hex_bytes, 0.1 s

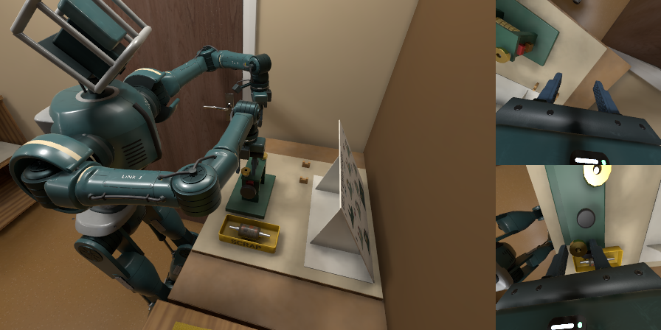R 3 545 652, 0 100 0, 98 0 -18, 41. L 48 493 904, 1 100 0, -10 0 100, 60. Base. Camera 715, 1 63 78, 100 -2 0

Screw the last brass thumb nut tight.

7FB8017FE8027FE51CA0880080080080080080074C800800800
